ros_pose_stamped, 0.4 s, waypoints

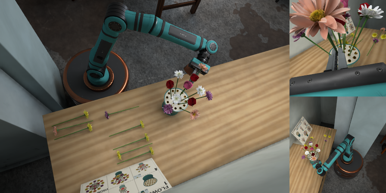R 616 381 1046, 51 -83 -21, -83 -54 12, 4. Base. Camera 832 -183 1968, -26 28 -92, 51 85 11
pose: {position: {x: 0.6158, y: 0.3806, z: 1.0464}, orientation: {x: 0.702, y: -0.336, z: 0.528, w: 0.340}}
gripper: {position: 0.0044}
base: {forward: 0.0000, left: 0.0000, turn_left: 0.000}

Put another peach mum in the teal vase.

pose: {position: {x: 0.6226, y: 0.3600, z: 1.0046}, orientation: {x: 0.703, y: -0.336, z: 0.527, w: 0.340}}
gripper: {position: 0.0069}
base: {forward: 0.0000, left: -0.0001, turn_left: 0.000}
